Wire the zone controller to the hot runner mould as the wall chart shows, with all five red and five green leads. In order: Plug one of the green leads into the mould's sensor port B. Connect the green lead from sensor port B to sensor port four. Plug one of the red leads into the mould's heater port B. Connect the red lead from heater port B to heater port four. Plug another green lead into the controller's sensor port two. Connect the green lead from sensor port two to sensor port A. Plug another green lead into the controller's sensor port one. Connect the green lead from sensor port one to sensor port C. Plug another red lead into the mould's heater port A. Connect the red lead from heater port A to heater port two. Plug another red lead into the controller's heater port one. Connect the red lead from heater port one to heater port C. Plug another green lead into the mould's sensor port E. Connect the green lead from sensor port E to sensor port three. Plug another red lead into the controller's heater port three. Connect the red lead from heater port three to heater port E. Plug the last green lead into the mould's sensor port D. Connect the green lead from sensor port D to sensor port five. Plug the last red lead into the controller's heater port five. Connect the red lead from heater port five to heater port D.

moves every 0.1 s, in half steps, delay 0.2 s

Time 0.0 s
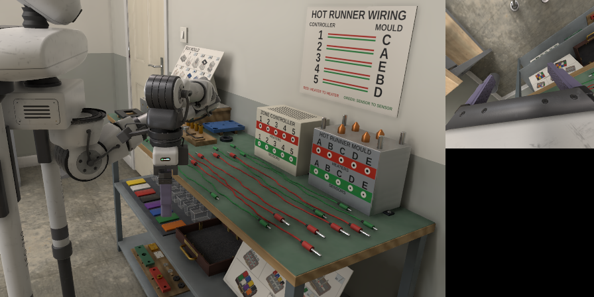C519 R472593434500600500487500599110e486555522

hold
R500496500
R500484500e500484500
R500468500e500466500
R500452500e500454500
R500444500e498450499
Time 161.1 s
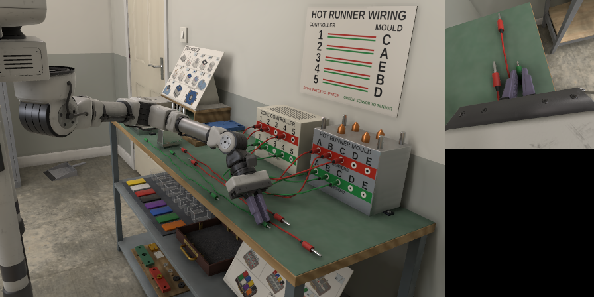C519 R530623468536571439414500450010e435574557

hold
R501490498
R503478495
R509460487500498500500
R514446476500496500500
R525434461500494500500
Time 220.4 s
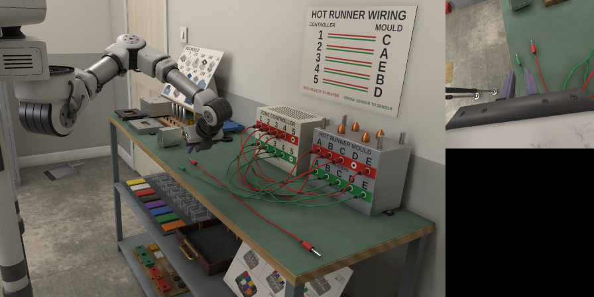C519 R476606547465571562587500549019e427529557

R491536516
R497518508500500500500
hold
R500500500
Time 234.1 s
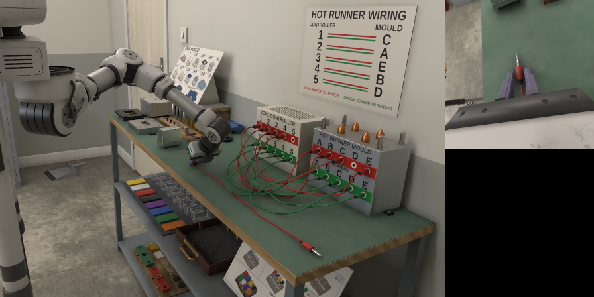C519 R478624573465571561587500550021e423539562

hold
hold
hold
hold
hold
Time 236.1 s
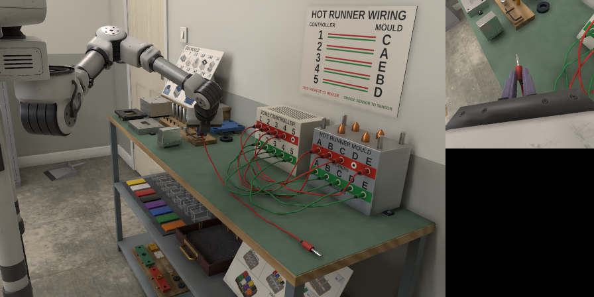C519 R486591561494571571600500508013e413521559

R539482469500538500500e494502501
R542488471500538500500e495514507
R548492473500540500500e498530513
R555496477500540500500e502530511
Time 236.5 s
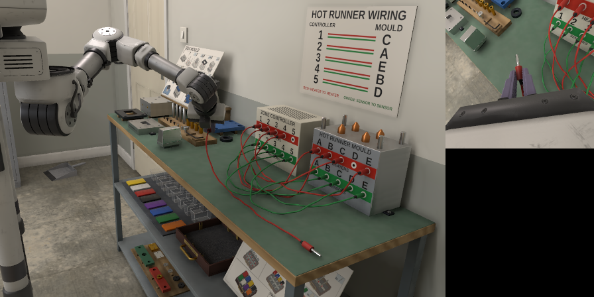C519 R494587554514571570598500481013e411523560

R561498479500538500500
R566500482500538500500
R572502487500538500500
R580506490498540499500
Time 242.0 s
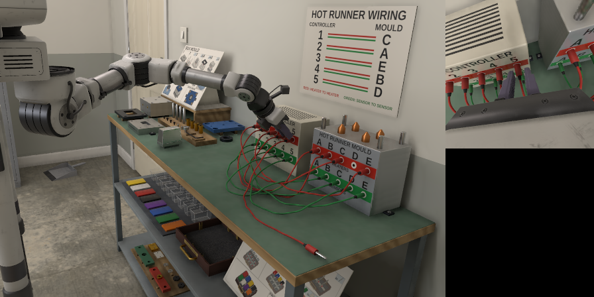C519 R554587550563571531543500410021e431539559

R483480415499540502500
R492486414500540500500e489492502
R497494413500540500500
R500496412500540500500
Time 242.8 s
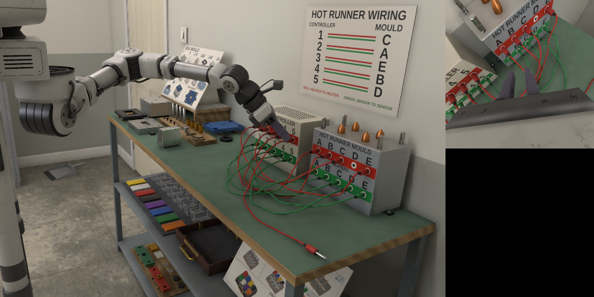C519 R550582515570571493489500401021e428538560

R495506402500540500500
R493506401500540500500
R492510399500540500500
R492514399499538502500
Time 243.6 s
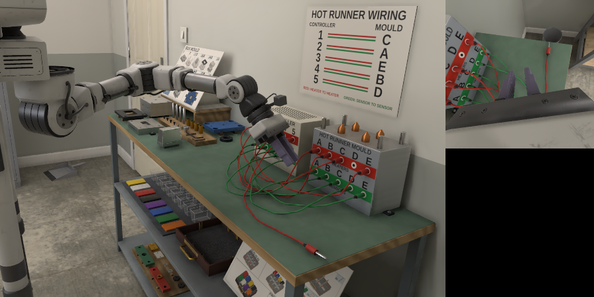C519 R547587474555571457438501422021e443547555

R501566408499530502500
R504578420500526500500
R509578438500518500500
R510572458500512500500
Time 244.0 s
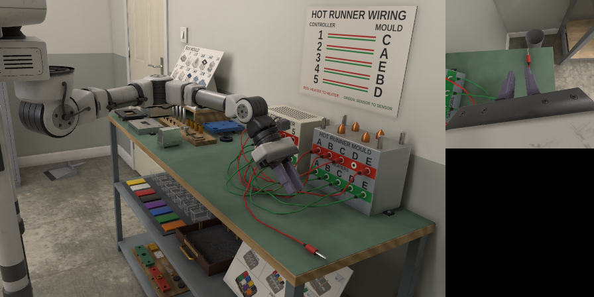C519 R547600455544571445422500437021e454557548

R508554474
R506538485500504500500
R505520493
hold
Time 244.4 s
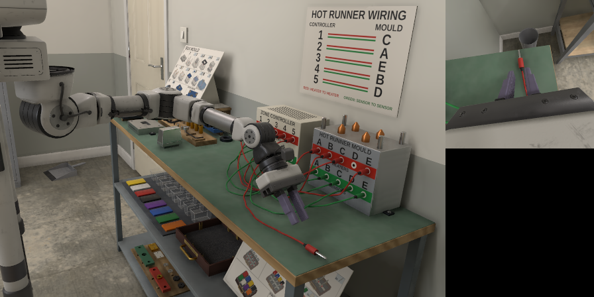C519 R549612448541571443419500442021e458565543

hold
hold
hold
R505506493
R507512486
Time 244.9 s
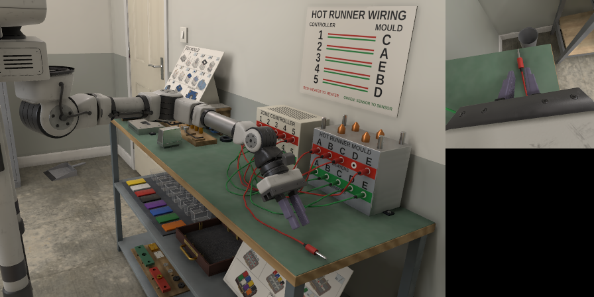C519 R549613448541571443418500442021e459565543

R514522476
R519528472500502500500
R518530471
R516530477
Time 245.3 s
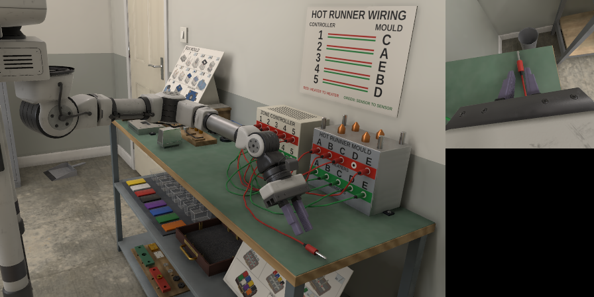C519 R552617443540571442418500443021e462567539

R510524485
R506518492
R502512497
hold
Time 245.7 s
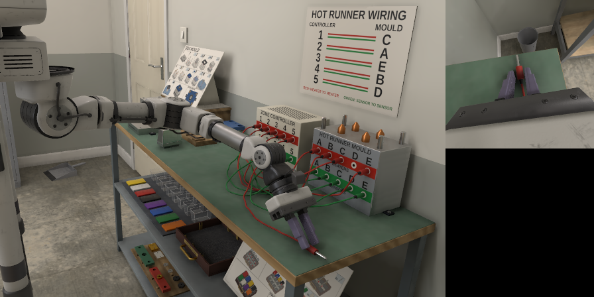C519 R554622440540571442418500443021e465570535

R500502500
R500500500500500500479
hold
hold
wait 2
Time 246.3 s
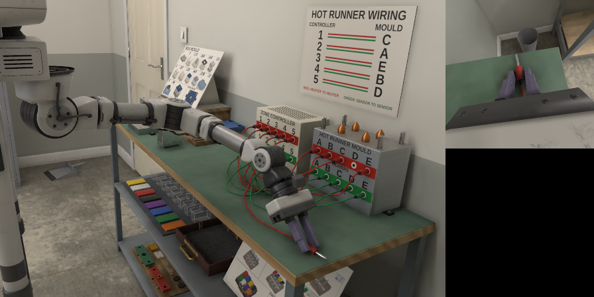C519 R554623440540571442418500443021e465570535

hold
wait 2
R500490500
R499478502500498500500
R499460504500494500500
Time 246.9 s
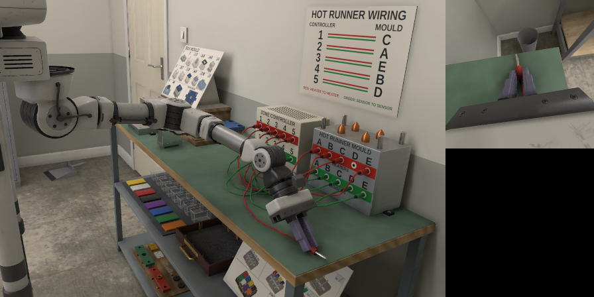C519 R554623440540571442418500443014e465570535

R498444506501490498500
R499426512501484498500
R500414517500476500500
R502412526500468500500
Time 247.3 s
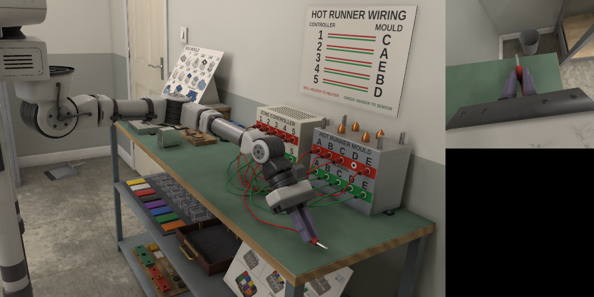C519 R554613441543571445421500439014e464562537

R504418532500464500500
R509432536500462500500
R513448538500462500500
R515462542500460500500
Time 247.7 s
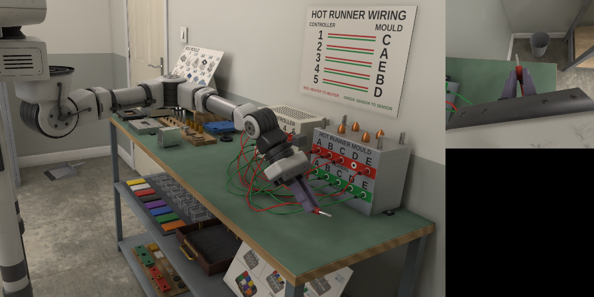C519 R554596446555571456437500422014e461549540

R517470546500460500500
R519478547500460500500
R519484547500462500500
R523488548501462498500
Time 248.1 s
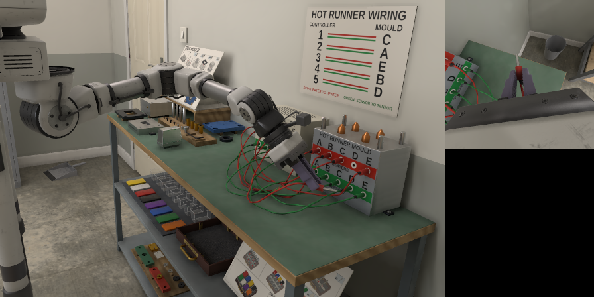C519 R557588455564571473461500408014e460542540

R524492550503460499500
R525498551502460501500
R525500551500460500500
R528502554500462500500
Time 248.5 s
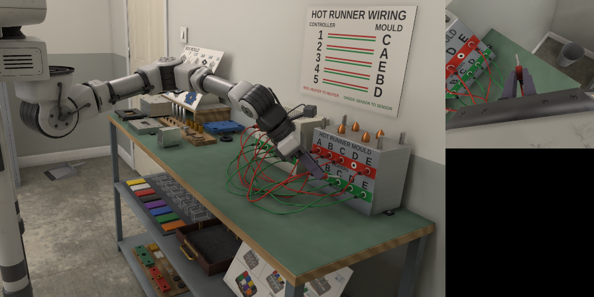C519 R562586465569572492488500401014e462540537

R530504555500462500500e518492478
R533508554500460500500
R535510556501460498500
R538516558502462501500
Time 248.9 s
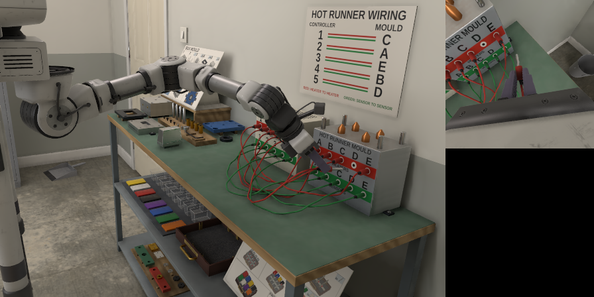C519 R568587476569572511516500401014e465539533

R541518560502464501500
R543522554500470500500
R541522546501476498500
R530520533501486498500
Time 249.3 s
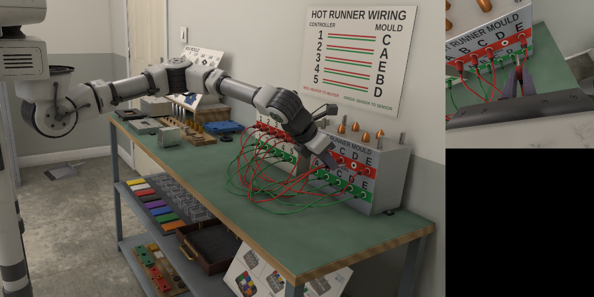C519 R577591488563572529542500409014e470542527

R521516519500494500500
R512508508
R503502502500500500500
hold
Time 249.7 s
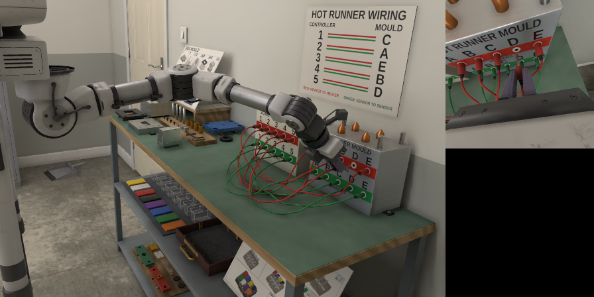C519 R583594494560572534550500413014e473545524

hold
hold
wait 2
R506498499
R510496500
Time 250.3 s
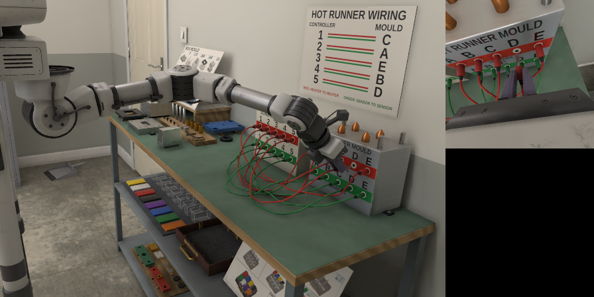C519 R583595494560572534550500413014e473545524

R512498504500498500500
R513500506
R516500509
R518500510
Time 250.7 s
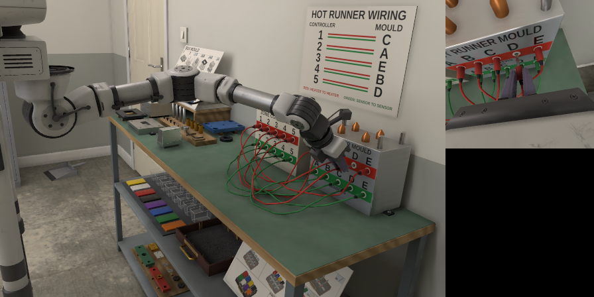C519 R585594495560572535550500414014e474545523

R521500512
R523500513
R526500515
R524500514
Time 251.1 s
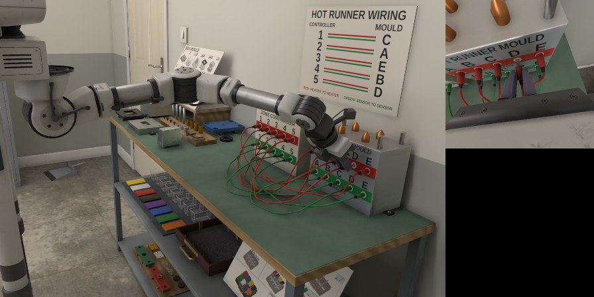C519 R589594497559573535551500414014e475546521

R526502515
R523500513502502497500
R515500510
R513500509
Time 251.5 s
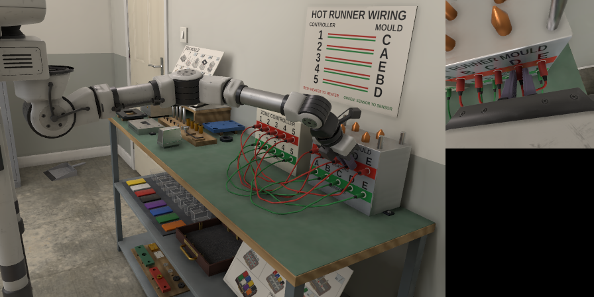C519 R591594498559573535550501414014e476547518

R507500505
R500500500
R497500501
R497500501
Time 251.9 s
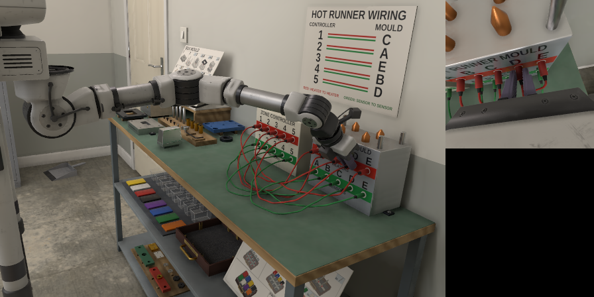C519 R591594498559573535550501413014e476547519

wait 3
R498500499500500500510
R498500499500500500506
hold
hold
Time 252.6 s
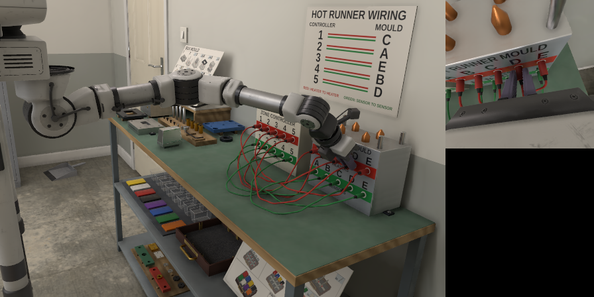C519 R591594498560572535550500413014e476547520

hold
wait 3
R497490498
R489478495
R473464493501498498500
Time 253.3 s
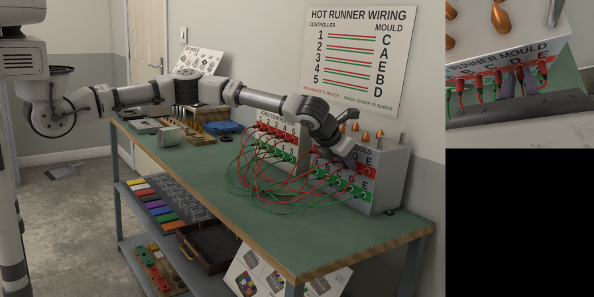C519 R591594498560572535550500413020e475546520

R455456491502498497540
R432452497503500492540
R414454504505500489540
R403460513507500486540
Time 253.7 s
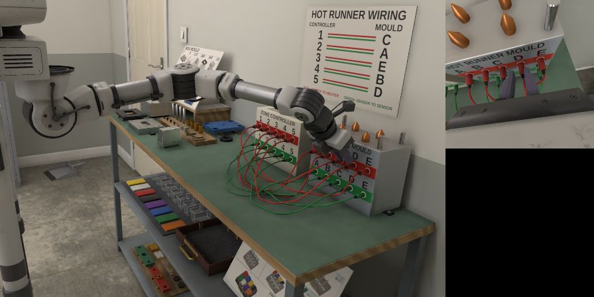C519 R584586496561570536550500414020e470540526

R401466519510500485540e432458563
R400474528511500484540e426460561
R400478533511500481540e424466557
R399484537511500481540e422474553
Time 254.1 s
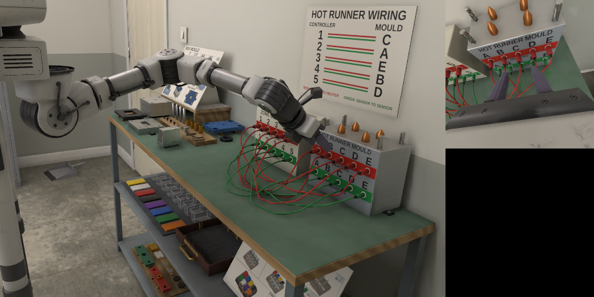C519 R564578500569561540550500413062e456531540

R405486539510498482500
R417490535509498484500
R433492529509500487500
R451496522507500490500
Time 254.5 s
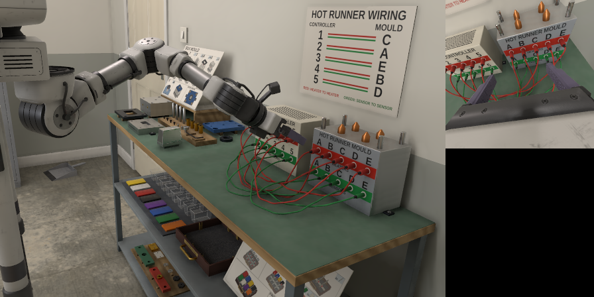C519 R544575507576548544550500414110e441527550

R467498516505500493500
R484498509
hold
R500500500
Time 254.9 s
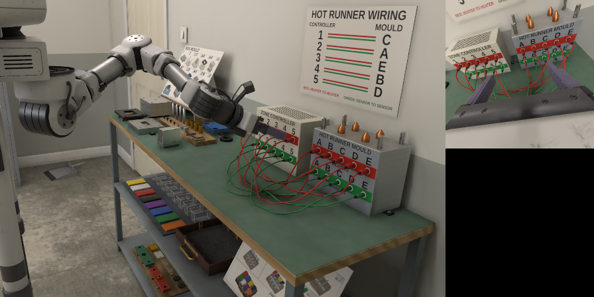C519 R535574511579541545550500413110e434527554

hold
hold
hold
hold
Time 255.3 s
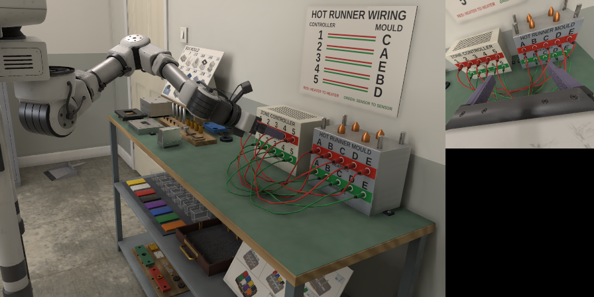C519 R534574511579541546550500413110e434527554

hold
hold
hold
hold
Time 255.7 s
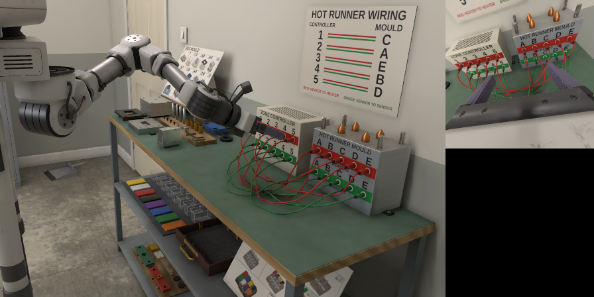C519 R534574511579541546550500413110e434527554

done
